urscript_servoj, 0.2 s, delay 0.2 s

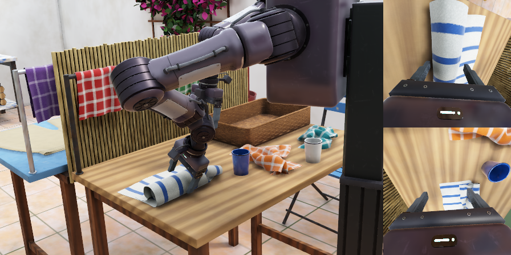R joints 104 43 -116 115 -63 -3 88, 448 -143 158, 12 10 -99, -95 31 -9, 98. L joints 73 46 -115 121 -35 -50 35, 403 98 47, 47 -15 -87, 83 -27 50, 84. Torso joints 785. Camera -248 1131 583, 48 -83 -29, -87 -49 -5
servoj([1.8148, 0.7574, -2.0285, 2.0096, -1.0945, -0.0456, 1.5297]) # right
rq_move(27) # right
servoj([1.2765, 0.7983, -2.0113, 2.1156, -0.6044, -0.8771, 0.6071]) # left
rq_move(60) # left
set_torso([0.785])

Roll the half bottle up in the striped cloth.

servoj([1.2660, 0.7829, -2.0250, 2.0864, -0.5620, -0.8791, 0.5756]) # left
rq_move(76) # left
